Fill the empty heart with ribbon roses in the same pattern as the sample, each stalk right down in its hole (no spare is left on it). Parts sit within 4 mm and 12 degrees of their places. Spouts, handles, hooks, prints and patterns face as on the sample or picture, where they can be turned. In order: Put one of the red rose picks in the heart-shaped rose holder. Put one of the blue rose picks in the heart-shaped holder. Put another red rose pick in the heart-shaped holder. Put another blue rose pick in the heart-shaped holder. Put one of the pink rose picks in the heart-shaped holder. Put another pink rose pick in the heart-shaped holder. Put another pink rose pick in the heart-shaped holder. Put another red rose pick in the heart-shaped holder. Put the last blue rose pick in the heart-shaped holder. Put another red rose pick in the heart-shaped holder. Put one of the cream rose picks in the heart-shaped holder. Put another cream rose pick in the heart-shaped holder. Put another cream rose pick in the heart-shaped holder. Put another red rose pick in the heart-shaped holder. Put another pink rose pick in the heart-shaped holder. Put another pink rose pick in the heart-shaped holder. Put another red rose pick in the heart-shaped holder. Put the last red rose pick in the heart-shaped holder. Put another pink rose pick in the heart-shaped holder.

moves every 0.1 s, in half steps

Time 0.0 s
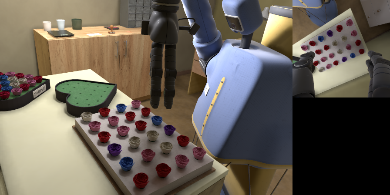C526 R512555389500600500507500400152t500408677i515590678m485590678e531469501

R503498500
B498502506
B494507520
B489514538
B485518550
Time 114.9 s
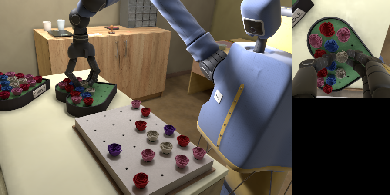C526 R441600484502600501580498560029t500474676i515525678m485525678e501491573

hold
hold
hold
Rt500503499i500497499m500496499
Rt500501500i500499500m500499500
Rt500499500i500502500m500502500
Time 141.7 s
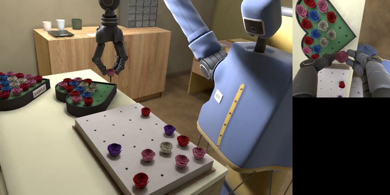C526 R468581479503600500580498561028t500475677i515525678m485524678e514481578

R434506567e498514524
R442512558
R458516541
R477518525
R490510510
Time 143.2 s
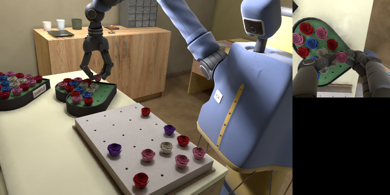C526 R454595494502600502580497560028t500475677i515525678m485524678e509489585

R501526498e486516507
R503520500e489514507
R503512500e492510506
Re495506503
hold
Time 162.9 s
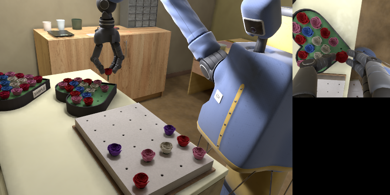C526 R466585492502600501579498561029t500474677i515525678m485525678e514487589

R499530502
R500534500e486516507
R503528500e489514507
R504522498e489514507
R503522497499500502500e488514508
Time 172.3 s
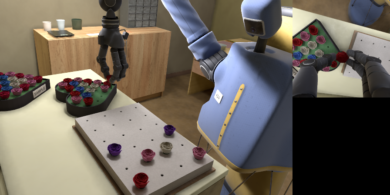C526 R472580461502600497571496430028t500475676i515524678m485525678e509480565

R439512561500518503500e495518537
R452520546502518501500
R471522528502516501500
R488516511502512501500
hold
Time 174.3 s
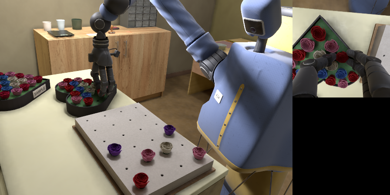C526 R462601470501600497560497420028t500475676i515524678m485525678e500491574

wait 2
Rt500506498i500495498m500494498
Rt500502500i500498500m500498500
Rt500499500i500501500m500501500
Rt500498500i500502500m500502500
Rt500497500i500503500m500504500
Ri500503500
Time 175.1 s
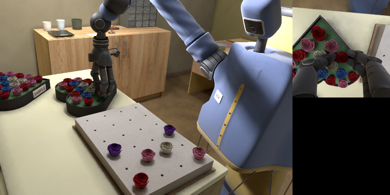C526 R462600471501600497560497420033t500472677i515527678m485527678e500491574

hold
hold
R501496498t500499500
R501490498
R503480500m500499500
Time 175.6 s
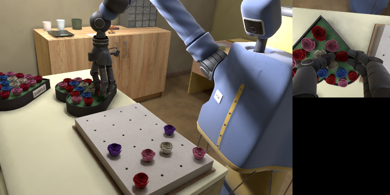C526 R462599471501600497560497420037t500470677i515529678m485529679e501491574

R504466498
R505456494
R513448475e517476483
R526446449e515470463
R540458424e505474444
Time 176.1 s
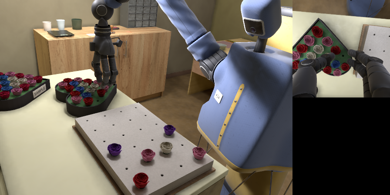C526 R466587463501600497560497420036t500470677i515529678m485528679e505485570

R548476407e494482432
R552488400e489488426
R554496400e487492425
R554500400e487496422
R553498401e488498420
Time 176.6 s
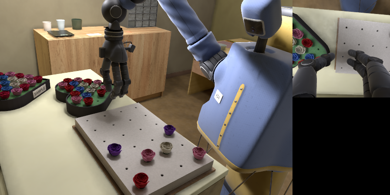C526 R480585436501600498560498420036t500470677i515529678m485528679e503481548

R552498400e492500418
R552498400e493500417
R554498400e498502415
R554498400e500502412
R553500401e504504410
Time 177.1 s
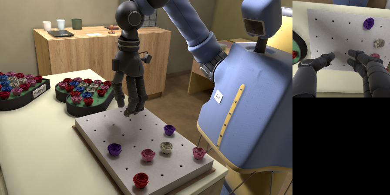C526 R493585409501600498560498420036t500470677i515529678m485528679e504479523

R552500400e507506410
R552502400e510508410
R553504401e513510409
R550512409e512516414
R542524421e506520424
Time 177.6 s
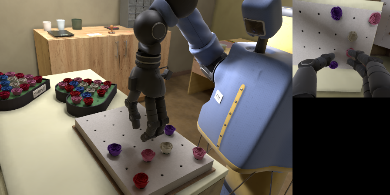C526 R506588383501600498560498420036t500470677i515529678m485528679e508481497

R529530446
R517528470
R506516489
hold
R502498501
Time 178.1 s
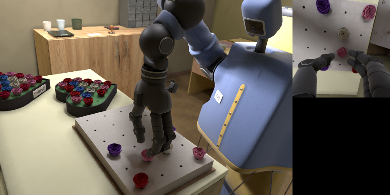C526 R509593377501600498560498420036t500470677i515529678m485528679e508484489

hold
R503500500
R504510501501500498500
R504522501
R503526500
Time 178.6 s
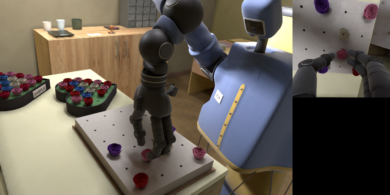C526 R509596377501600498560498420036t500470677i515529678m485528679e506486488

R503524500
R503518500
R503514500
hold
hold
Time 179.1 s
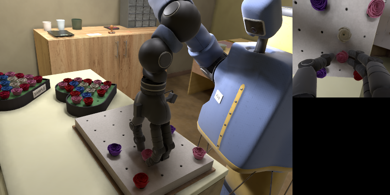C526 R510600377501600498560498420036t500470677i515529678m485528679e504488487

hold
Rt500506500i500494500m500494500
hold
Rt500506500i500494500m500494500
Rt500502499i500499499m500497499
Rt500505498i500497499m500495498
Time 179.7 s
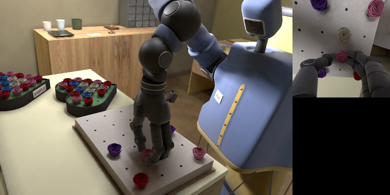C526 R510600377501600498560498420029t500473678i515525679m485525679e504488488

Rt500508497i500495498m500493497
Rt500510497i500494498
Ri500494498m500493498
R503494500t500509497
R503484500
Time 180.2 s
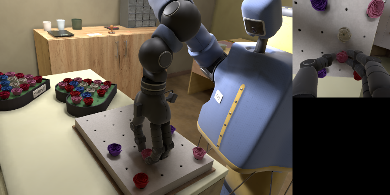C526 R510600377501600498560498420028t500474677i515524678m485524678e504488488

R501468498
R501454498e521478507
R496444507e524472515
R488436524e521470531
R473440545
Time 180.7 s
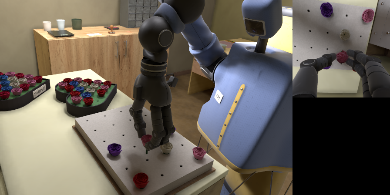C526 R508587379501600498560497420028t500475677i515524678m485525678e509482492

R461450566
R452468580
R450482586e489490579
R449492587e490492578
R449496587e489496576
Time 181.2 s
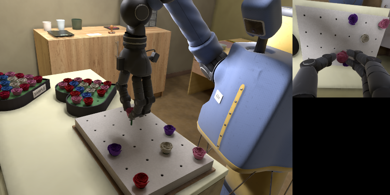C526 R495580401502600497560497420028t500475677i515524678m485525678e507478514

R449498587e489500576
R447498589e491502573
R449496587e494502573
R449498587e497504570
R449498587e500504570
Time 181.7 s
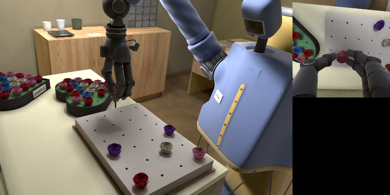C526 R481580426502600497560497420028t500475677i515524678m485525678e505478536

R449498587e502504567
R449496587
R449498587
R452504583
R456512575e502510548
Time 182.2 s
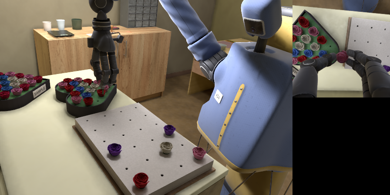C526 R466581450502600497560496420028t500475677i515524678m485525678e505481556

R466518557
R479520535
R492516516
hold
R503500500
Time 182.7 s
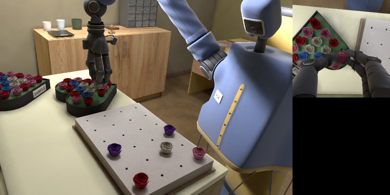C526 R461585459502600497560497420028t500475677i515524678m485525678e505483562

hold
hold
R501514498
R501532498502500501500
R501534498
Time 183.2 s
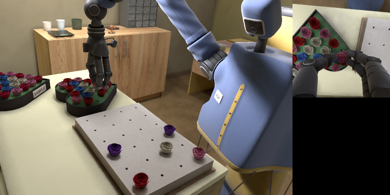C526 R461589459502600498560498420028t500475677i515524678m485525678e503484562

R501526498
R504522498e490510502
R504524498
R503524500
R502526501
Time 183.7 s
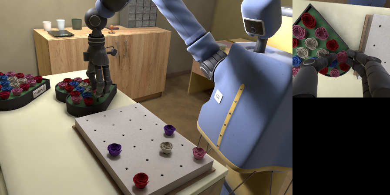C526 R461597459501600498560498420028t500475677i515524678m485525678e500487561

R502520501
R503514500
hold
R501502498
hold
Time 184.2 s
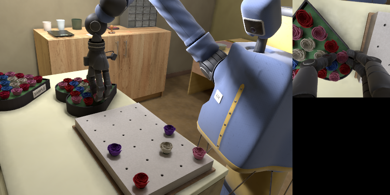C526 R461600459501600498560498420028t500475677i515524678m485525678e498489562

hold
Rt500506498i500495498m500494498
Rt500502500i500498500m500498500
R503496500t500499500i500501500m500501500
Rt500498500i500502500m500502500
Rt500497500i500503500m500503500
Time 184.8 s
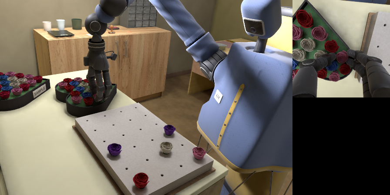C526 R461600459501600498560498420032t500472677i515526678m485527678e498489562

Ri500503500m500503500
Rt500498500i500502500
hold
R501496498
R501490498
R503480500
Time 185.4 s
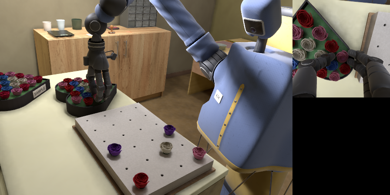C526 R461600459501600498560498420036t500470677i515529678m485529679e498489562

R504466498
R504456498e517482498
R501450498e521478497
R501452498e518482497
R503472500e510490498
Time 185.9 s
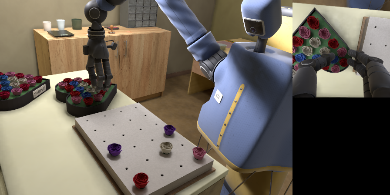C526 R461589459501600498560498420036t500470677i515529678m485529679e503484562

R501490498
R501498498
hold
R503496500t500496500i500503500m500503500
R505490507t500488500i500512500m500511500
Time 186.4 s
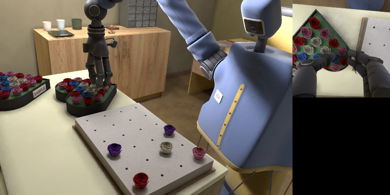C526 R461588459501600498560498420038t500469677i515529678m485530679e504483561

R510484516t500481500i500520500m500519500
R517472532t500476500i500525500m500524500
R522462549502500501500t500474499i500526499m500527499
R526450563t500476499i500527499m500527499
R530444571t500476500i500523500m500524500e550484559
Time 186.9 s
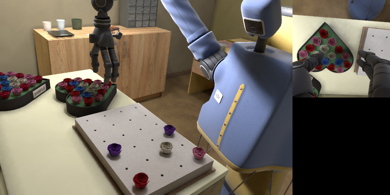C526 R465580470500600498560498420107t500435677i515564678m485564679e511481572

R531442575503500500500t500473500i500522501m500524500e555482559
R533440574t500483500i500513501m500514500e555484556
R533440574t500493500i500511499m500510499e556488554
R531442575503500500500t500496499e558490553
R529446568t500498499e551490545
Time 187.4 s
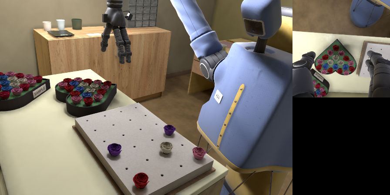C526 R473565491500600498560499420152t500409677i515589678m485590678e527478589

R526452560e546490535
R518464544504500501500
R515474528e535484508
R508484512e524486499
Re510494498
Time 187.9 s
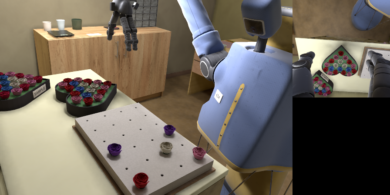C526 R478556502499600500561500420152t500408676i515590678m485591678e537474595

hold
R503498500
R503498500
hold
hold
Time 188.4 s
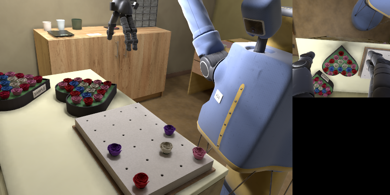C526 R477557502500600500560500420152t500408676i515590678m485591678e538474594

hold
hold
hold
hold
hold
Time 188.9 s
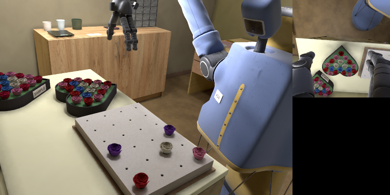C526 R477557502500600500560500420152t500408676i515590678m485591678e538474594

done
